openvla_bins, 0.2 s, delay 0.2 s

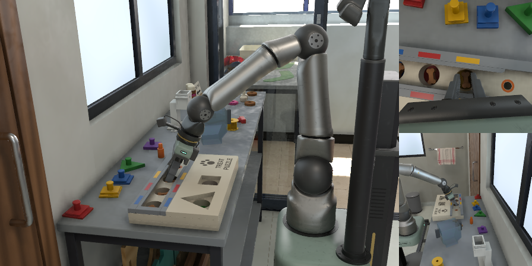R -87 127 1237, -40 86 30, 0 -33 94, 22. Camera 569, -3 -94 -33

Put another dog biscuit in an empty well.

130 109 138 128 124 122 51
